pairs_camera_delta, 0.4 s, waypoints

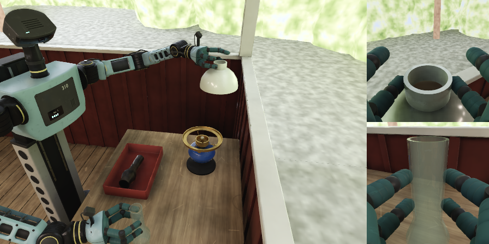R -135 283 693, 97 -13 20, 24 54 -81, 30, tips 19 -23 131, 19 23 131, -19 23 131, -19 -23 131. L 144 -249 968, 74 37 -57, -68 40 -62, 78, tips 19 47 131, 19 -47 131, -19 -32 132, -19 32 132. Base. Camera 1600, 0 -84 -55

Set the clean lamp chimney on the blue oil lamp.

R: position x=+75 y=-128 z=+39 rotation rx=+0.0 ry=-6.1 rz=-4.1 grip=-15 thumb thumb_x=+0 thumb_y=+13 thumb_z=-4 index index_x=+0 index_y=-20 index_z=-7 middle middle_x=+0 middle_y=-19 middle_z=-6 ring ring_x=+0 ring_y=+20 ring_z=-6 | L: position x=+0 y=+0 z=+0 rotation rx=-0.1 ry=+0.0 rz=+0.0 grip=-1 thumb thumb_x=+0 thumb_y=+0 thumb_z=+0 index index_x=+0 index_y=+0 index_z=+0 middle middle_x=+0 middle_y=+11 middle_z=-2 ring ring_x=+0 ring_y=-11 ring_z=-2 | base forward=+0 left=+0 turn_left=+0.0
